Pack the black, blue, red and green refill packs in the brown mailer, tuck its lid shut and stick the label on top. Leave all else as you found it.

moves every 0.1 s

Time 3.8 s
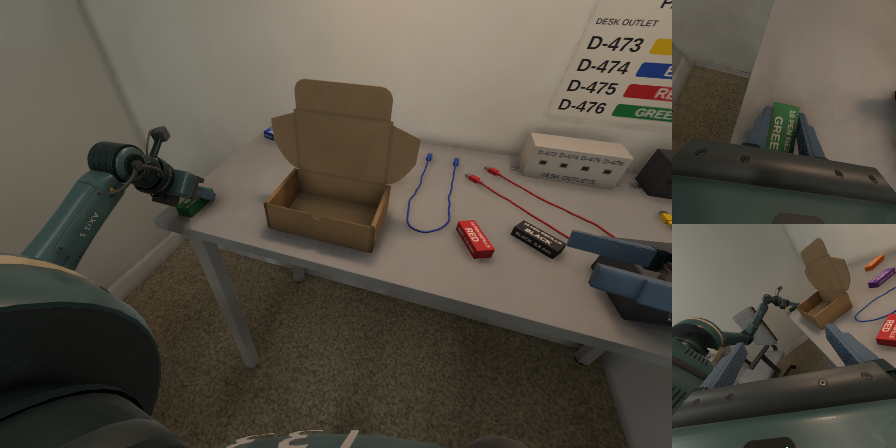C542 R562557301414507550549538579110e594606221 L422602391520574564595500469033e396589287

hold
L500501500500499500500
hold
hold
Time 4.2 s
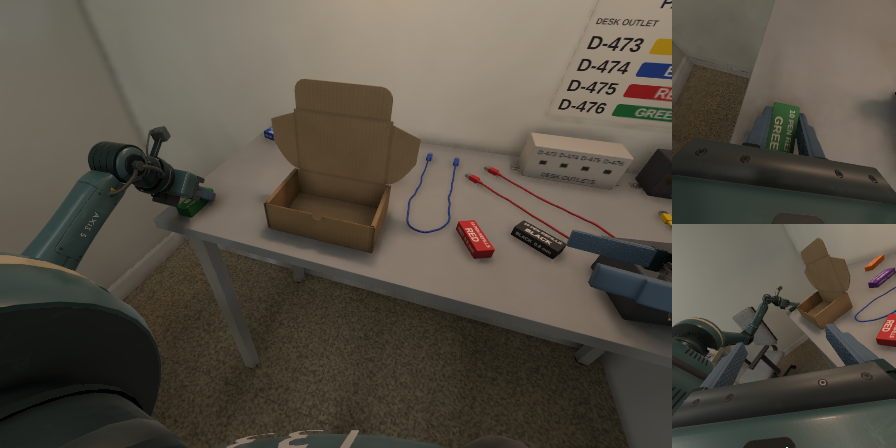C542 R562557301414507550549538579110e594606221 L422602391520574564595500470033e396589287

R500505507498503497460 L499490498
R500510515496506494460 L499479496
R501514522494509491460 L503473495
R501517527493511489460 L510477495
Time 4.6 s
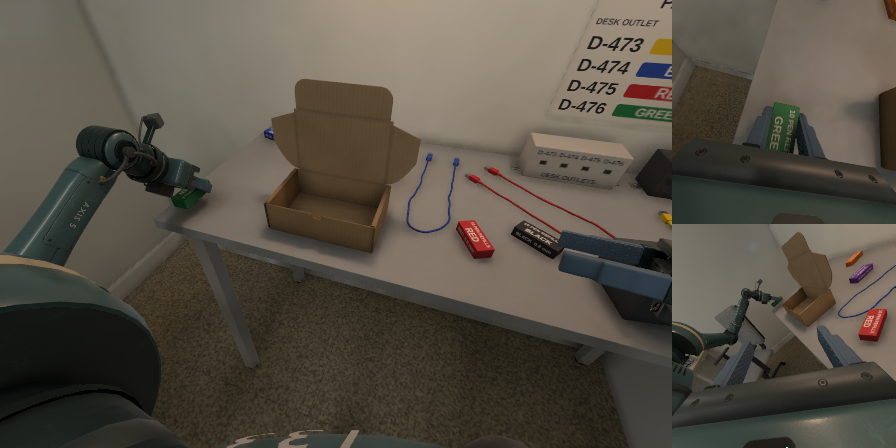C542 R563561307419517556558538572088e596604223 L423595390520574564595500470033e395587288

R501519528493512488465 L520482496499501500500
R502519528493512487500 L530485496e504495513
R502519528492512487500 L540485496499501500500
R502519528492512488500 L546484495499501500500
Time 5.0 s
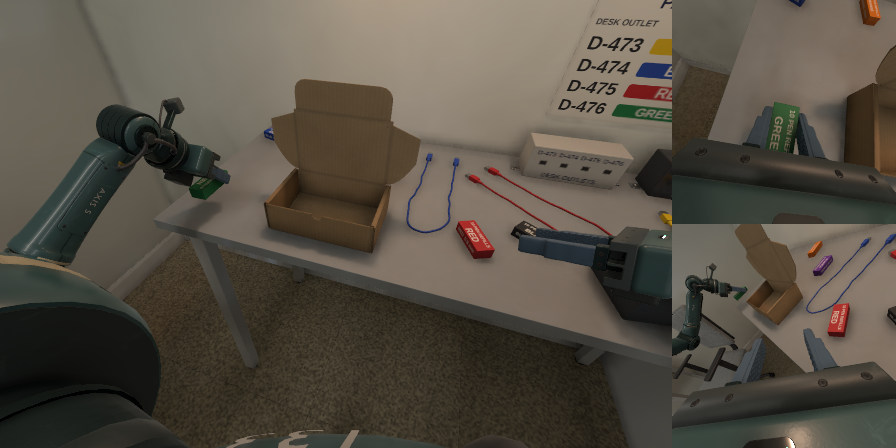C542 R563570321437540567578531554053e599600227 L437587388520575563595500470033e396584294

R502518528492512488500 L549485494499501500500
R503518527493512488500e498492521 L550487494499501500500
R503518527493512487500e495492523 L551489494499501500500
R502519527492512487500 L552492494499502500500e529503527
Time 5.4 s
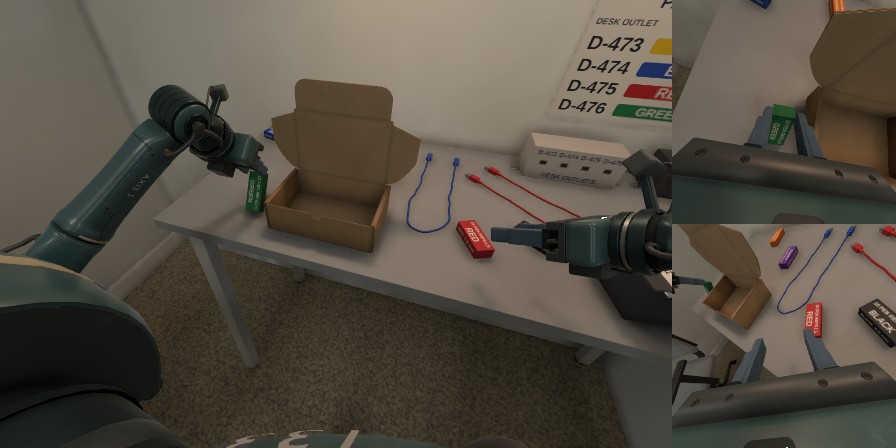C542 R564578333458557571591521536053e599597236 L458581385520576562595500469029e402581305

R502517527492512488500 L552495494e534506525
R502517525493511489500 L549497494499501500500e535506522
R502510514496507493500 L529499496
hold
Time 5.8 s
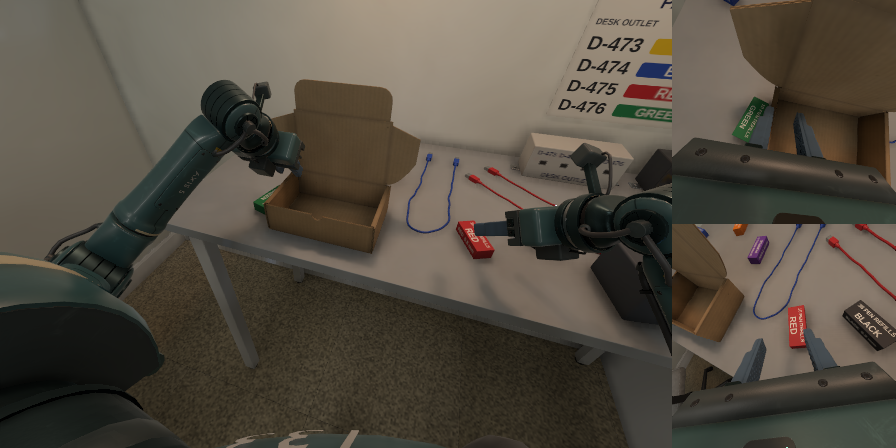C542 R565584341476567570597511522053e596593245 L475581383520577561595500468029e415583313

hold
R501504504499502498500 L489503500499502501515
R502508509497504495500 L479506499497505502500
R502509513496506493500 L470509499496507502500
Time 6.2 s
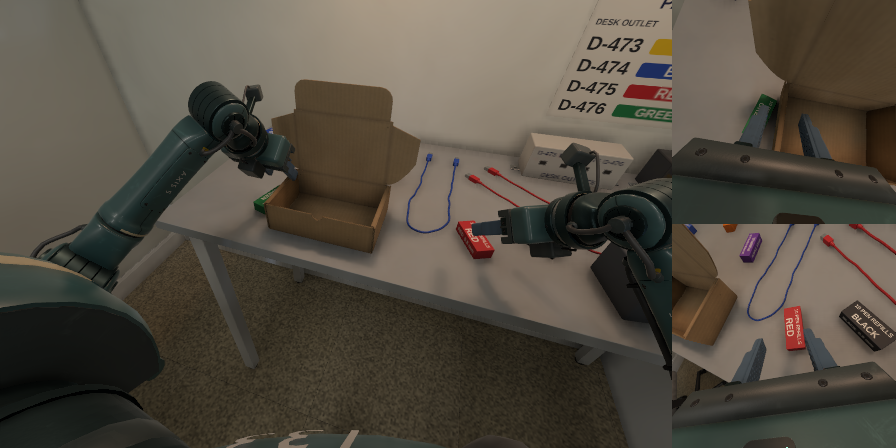C542 R566586344482570569598507518053e595592247 L469582383522579557593501464044e411582311

R503510514496507493500 L467509499496508501500
R502508512497506494500 L472509498496508502500
R501506508498504496500 L479508495496507502500
R501503504499502498500 L485509491495508502500
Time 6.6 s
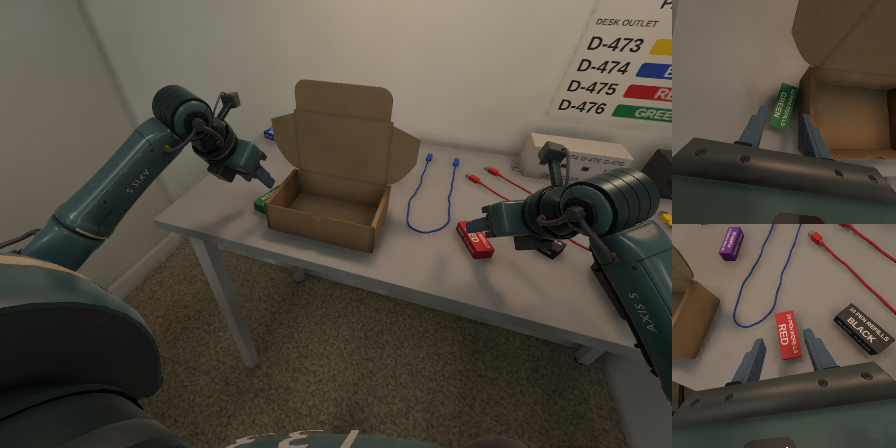C542 R567590348493574567599500510053e593590252 L458586381526583550588501453044e402579305

L488511488495509503500
L492510489495508503500
L495507492496506502500
hold
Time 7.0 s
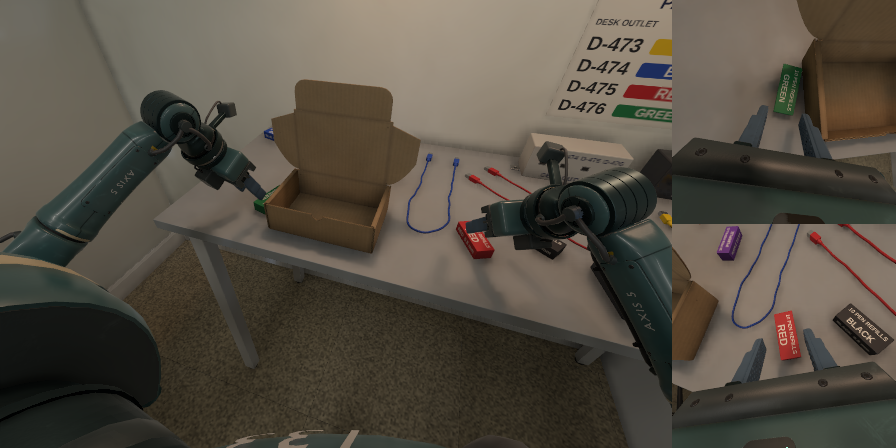C542 R567590349493574567599500510053e593589252 L455590378528587541583500444044e398578303

L500501499
hold
hold
R499509508 L504511505e506508500
R499518516 L507521510
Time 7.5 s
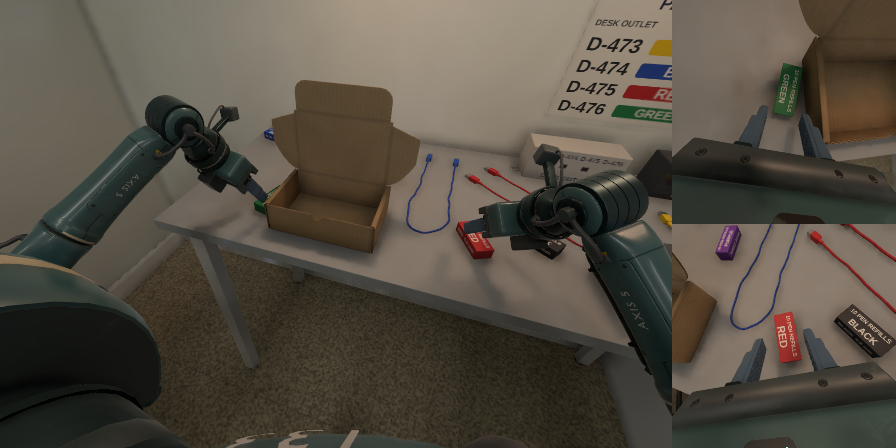C542 R567592351493574567599500510053e592590253 L456593379528587541583500444044e399579303

R498523521 L508524511500501500500
R498523522 L508521510
R498519518500501500500 L506517508
R498514513 L505513506
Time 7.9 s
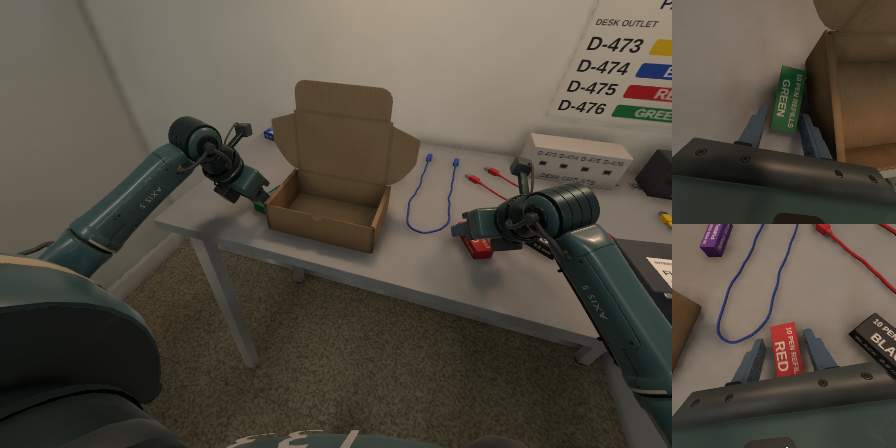C542 R566601359493574567600500509053e588590255 L459602383528587541582500443044e402583303

R499507506 L502507503
R500502502
hold
L500500500
R500499500500500500477 L500500500500500500486
